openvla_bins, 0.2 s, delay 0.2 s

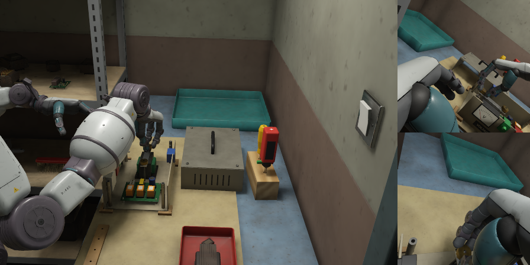R -175 39 1347, -11 86 49, 54 -37 76, 11, tips 12 41 152, 34 68 153, 10 76 156. L -413 -22 1370, 54 69 -47, -80 25 -55, 105, tips 21 5 153, 30 -121 155, 6 -121 154. Base. Camera 1549, 3 -89 -45

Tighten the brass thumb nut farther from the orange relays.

128 129 128 126 172 151 0 129 128 128 128 128 128 128 128 128 128 128 128 128 128 128 226 128 128 128 128 128 128 128 128 128 128 128 128
